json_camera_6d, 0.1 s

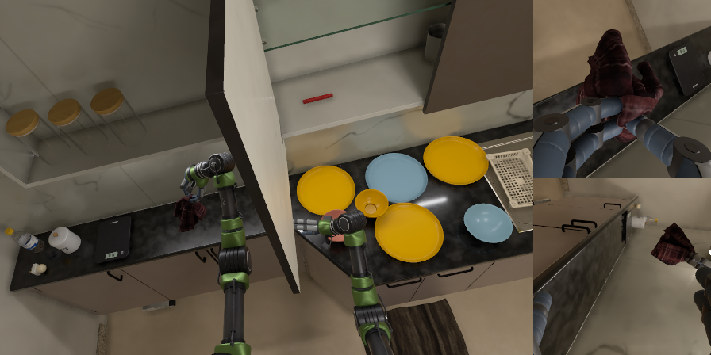R 125 203 1394, -91 11 41, -42 -36 -83, 126, tips 0 -75 146, 12 74 147, -12 74 147. L -293 77 1374, -33 70 64, -90 -43 1, 0, tips 0 7 145, 12 -8 145, -12 -6 147. Base. Camera 1474, -18 -53 -83
{"right": {"position": [0.125, 0.203, 1.394], "rotation": [-0.061, 0.926, -0.372, -0.419, -0.362, -0.833], "gripper": 0.126, "thumb": [0.000, -0.075, 0.146], "index": [0.012, 0.074, 0.147], "middle": [-0.012, 0.074, 0.147]}, "left": {"position": [-0.293, 0.077, 1.374], "rotation": [-0.279, 0.574, -0.770, -0.902, -0.431, 0.006], "gripper": 0.000, "thumb": [0.000, 0.007, 0.145], "index": [0.012, -0.008, 0.145], "middle": [-0.012, -0.006, 0.147]}, "base": [0.000, 0.000, 0.000]}

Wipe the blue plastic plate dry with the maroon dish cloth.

{"right": {"position": [0.127, 0.203, 1.393], "rotation": [-0.061, 0.926, -0.373, -0.417, -0.363, -0.833], "gripper": 0.126, "thumb": [0.000, -0.075, 0.146], "index": [0.012, 0.074, 0.147], "middle": [-0.012, 0.074, 0.147]}, "left": {"position": [-0.291, 0.076, 1.374], "rotation": [-0.279, 0.573, -0.770, -0.902, -0.432, 0.004], "gripper": 0.000, "thumb": [0.000, -0.021, 0.128], "index": [0.012, 0.011, 0.136], "middle": [-0.012, 0.017, 0.135]}, "base": [-0.013, 0.032, 0.007]}
